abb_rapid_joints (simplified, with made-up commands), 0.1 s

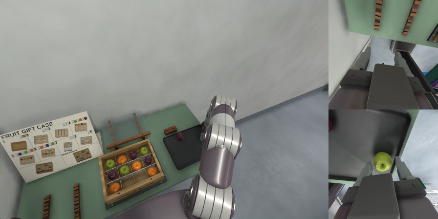R joints 42 64 20 64 0 31 -63, 414 -508 47, 0 0 -100, 35 -94 0, 68. L joints 50 10 46 108 -1 15 -49, 244 406 170, -1 0 -100, 0 -100 0, 70. Torso joints 808. Base. Camera 16 -33 884, 63 -28 -72, -40 -92 0
T_ROB_R: MoveAbsJ [42.2,63.7,20.3,64.4,0.5,31.4,-63.0], v10, fine, tool0;
T_ROB_R: g_MoveTo 67.7;
T_ROB_L: MoveAbsJ [49.9,10.3,46.4,108.1,-0.7,15.3,-49.3], v10, fine, tool0;
T_ROB_L: g_MoveTo 69.7;
Set_torso [807.6];
Set_base [0.0,0.0,0.0];

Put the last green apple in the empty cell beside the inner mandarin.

T_ROB_R: MoveAbsJ [42.2,64.0,20.5,64.2,0.5,30.8,-63.1], v40, fine, tool0;
